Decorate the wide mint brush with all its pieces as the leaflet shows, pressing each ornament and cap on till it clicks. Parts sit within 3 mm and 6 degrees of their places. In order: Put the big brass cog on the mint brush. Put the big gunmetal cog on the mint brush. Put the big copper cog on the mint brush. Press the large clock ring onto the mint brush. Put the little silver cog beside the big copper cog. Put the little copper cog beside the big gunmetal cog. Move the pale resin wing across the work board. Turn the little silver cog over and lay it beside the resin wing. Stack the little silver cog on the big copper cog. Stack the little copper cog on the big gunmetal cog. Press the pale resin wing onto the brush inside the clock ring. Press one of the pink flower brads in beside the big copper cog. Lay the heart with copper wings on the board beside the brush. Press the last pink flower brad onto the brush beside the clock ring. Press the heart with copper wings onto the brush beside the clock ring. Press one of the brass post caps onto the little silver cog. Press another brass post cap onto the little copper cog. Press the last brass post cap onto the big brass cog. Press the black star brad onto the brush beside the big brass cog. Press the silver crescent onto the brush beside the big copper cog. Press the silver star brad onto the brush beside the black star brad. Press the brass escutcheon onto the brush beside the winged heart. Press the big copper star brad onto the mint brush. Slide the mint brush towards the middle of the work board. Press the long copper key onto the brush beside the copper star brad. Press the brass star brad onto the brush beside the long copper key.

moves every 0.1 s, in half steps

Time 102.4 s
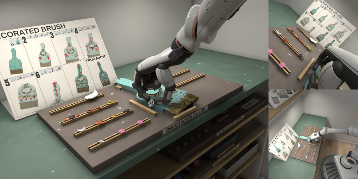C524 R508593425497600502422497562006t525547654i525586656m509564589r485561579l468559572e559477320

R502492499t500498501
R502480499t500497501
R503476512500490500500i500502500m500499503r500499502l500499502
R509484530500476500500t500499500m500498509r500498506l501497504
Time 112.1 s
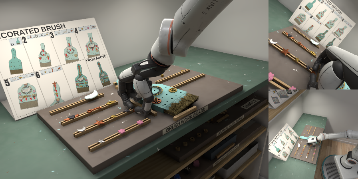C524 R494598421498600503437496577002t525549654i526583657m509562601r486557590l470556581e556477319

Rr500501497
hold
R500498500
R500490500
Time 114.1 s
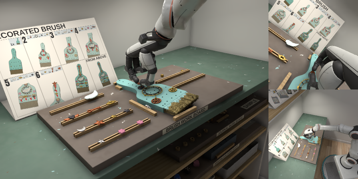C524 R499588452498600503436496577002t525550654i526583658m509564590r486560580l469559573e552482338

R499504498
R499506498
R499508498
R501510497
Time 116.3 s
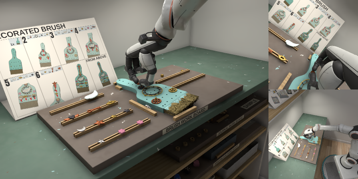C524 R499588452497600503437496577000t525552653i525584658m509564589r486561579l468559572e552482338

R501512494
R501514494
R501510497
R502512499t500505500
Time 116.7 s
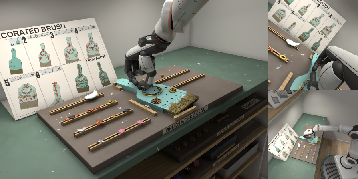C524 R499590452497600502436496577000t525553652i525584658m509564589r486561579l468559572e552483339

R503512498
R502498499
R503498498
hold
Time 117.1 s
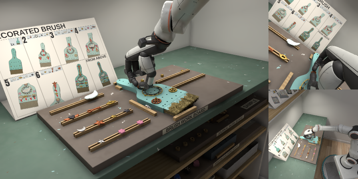C524 R498591452497600502436496577000t525552653i525583658m509564589r486561579l468559572e552483339

hold
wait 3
R506500498
R508504497502502499500
R508506497
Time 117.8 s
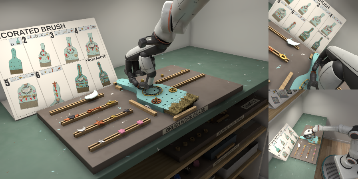C524 R499591452498600503437497577000t525555653i527577654m509564589r486561579l468559572e552483339

R503504498t501508497i501494499
R502502499t501508496
hold
Rt501509497i501493497
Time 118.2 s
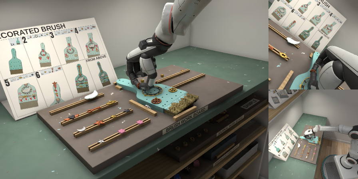C524 R500592451498600503437496578000t525555653i527576655m509564589r486561579l468559572e552483339

hold
Rt501508497
Rt501504498i501497498
R500500500t500500499i501500500
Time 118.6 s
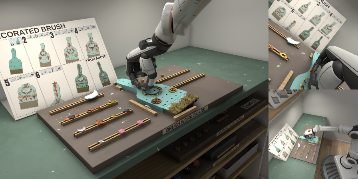C524 R500592451498600503437496578000t525555653i527577655m509564589r486561579l468559572e552483339

R502492499t500499500i500501500
R502482499i500499500
R492474498499498503500i499500500
R473472496498494504500t500498500i500501500
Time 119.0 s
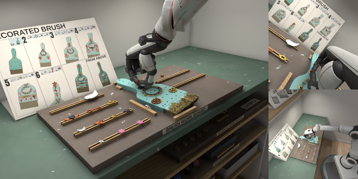C524 R498588451497600503436496577000t525554653i526578656m509564589r486561579l468559572e552482338

R450478490497492502500t500491501i499510500m500499504r500499502l500499502
R429486485497490502500t500484501i498516500m500497506r500495505l502496504
R415492485496490505500t500489501i498513501m500497511r500499507l501499506
R412496485496492505500i499505501m500499510r500499505l501499504
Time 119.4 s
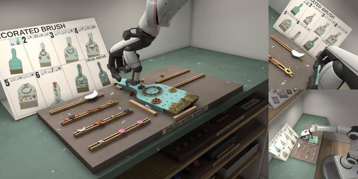C524 R482586449495600499431497572015t525540654i524593656m509561598r486558585l469557577e549483340

R414502484496492505500t500501500m500501509r500499503l501499508
R416504483498492504500t500501500m500501505r500501505
R425506486497492507500r499501505
R434508489497492507500m500500502r500501504l500500502
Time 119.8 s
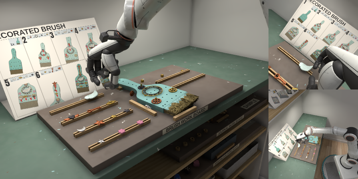C524 R465587446492600496427497568014t524541654i525592657m509562604r486559591l470555584e543486344

R456508492499492506500
R471508493498494504500r500499502
R485506496
hold
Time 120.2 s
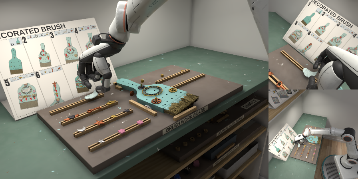C524 R459589445491599494424497565014t524541655i525592657m509561605r486558593l469555584e539489346

Rr500499501
hold
hold
R501502497
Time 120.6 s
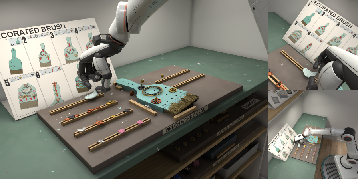C524 R459589445491599495425496566014t524541655i525592657m509561605r486557594l469555584e540489346

R497508495
R495514493
R495516493501502502500
R498514494
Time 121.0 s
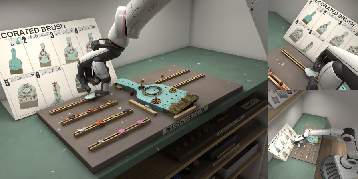C524 R458593444490599495425496566014t524541655i525592657m509561605r486557594l469555584e539489347

R499510496
R501506497
R501504497
hold
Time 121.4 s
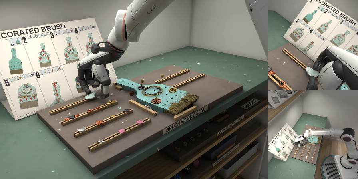C524 R458594444490599495425496566014t524541654i525592657m509561605r486557594l469555584e539489347

hold
Ri500499500
Rt500505500i500495500
hold
Ri501495500
R502498499t500502500i500499500
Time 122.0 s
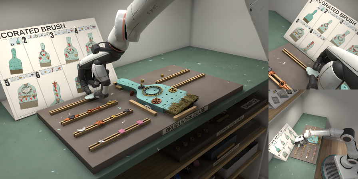C524 R458594444490599495425496566009t525545655i525589657m509561605r486557594l469555584e539489347

Rt500500499i501496498m500500499r500500499
Rt500501499m500500497r500500497l501501498
Rt500502498i501495498m500500496r500501496l501501497
Rt500504498i500495498m500500496l501501497
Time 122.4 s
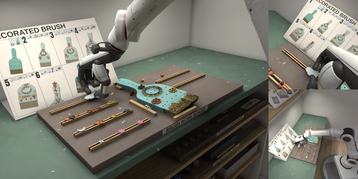C524 R457594444490599495425496566009t525545654i525588656m509562603r486557591l470556583e539489347

Ri500494498m500500496r500501497l500500497
Rt501505499i501493498r500501497l500500497
Rt500505498m500501497r500501497
R502490499t500506498i501492497l501501498
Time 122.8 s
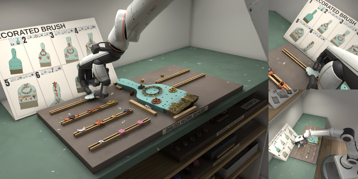C524 R457594444490599495425496566008t525545655i525587657m509562599r486558588l469556579e539489347

R502478499m500500498r500500498
R518470498t501507498
R541472496498498501500t501508497i501492497m500500498l500500499
R568476497496498501500t501509496i502491496r499500499
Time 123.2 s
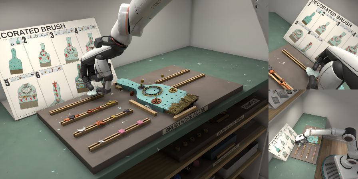C524 R461590443490599495425496566008t525545655i525587657m509562596r486558586l470557578e541487345

R591480496
R605486494497498499500t501511496i502490496m500500499r500501498l500501499
R609490496496498501500
R609494496t501512495i502489495m500500498r500501498l501501498
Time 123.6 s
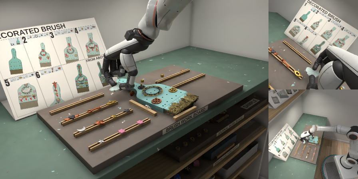C524 R483587443489599493424496565008t525545655i525587657m509562595r486559584l469558576e550484340

R608498495494498499500
R600502495t501513494i502488494m500501498r500501498
R584508496494498499500
R558512497t501514493i502487493m500501498r500501498l500500499
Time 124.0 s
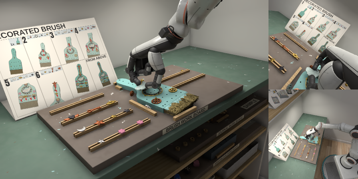C524 R503587442488599491424497565009t525545655i525587657m509563593r486560583l470558575e556482338

R538516499496498498500
R519512499t501516493i502486493m500500498r499501498l500501499
hold
R502500499t501517492i503485493m500500498l500501499
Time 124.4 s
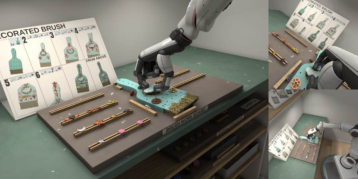C524 R508589441489599489423498564009t525545655i525587657m509563591r485561581l469559574e557482339

hold
hold
hold
R499502498
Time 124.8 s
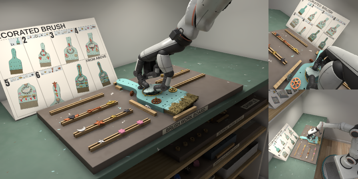C524 R509589441489599489423499564009t525545655i525587657m509563589r485561580l469560573e557482339

R499504498500502500500
R499506498
R499506498500502500500
R499510498
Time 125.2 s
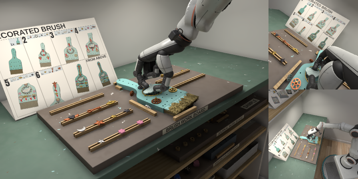C524 R508590441489599489424499565009t525545655i525586657m509563589r485561580l469560573e557482339

R499512498
R499514498
R499516498
R501518497
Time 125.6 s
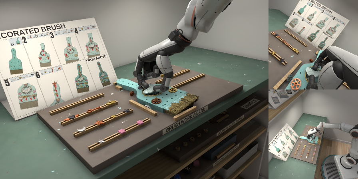C524 R508590442489599490424498565009t526544655i525586656m509563589r485561580l469560573e557482339

R501518497
Rt500516493r500501499l501500499
hold
hold
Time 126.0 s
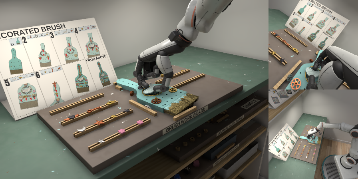C524 R508590442489599490424498565010t526544655i526586656m509563589r486561580l469560573e557482339

R501512497
R501508497
R499502498
R499498498
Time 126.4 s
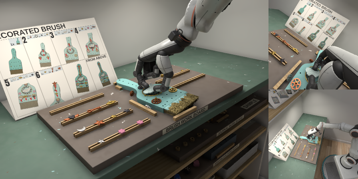C524 R508590442489599489424498565010t525544655i525586656m509563589r486562580l469560572e557482339

R501498497
hold
hold
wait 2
Rt501516493i503485492r500500499
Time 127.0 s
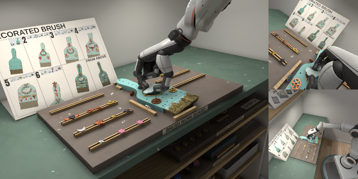C524 R508590441489599489424499565009t525544655i525586657m509563589r486562580l469560572e557482339

R499500498
hold
hold
R501502497499500506500
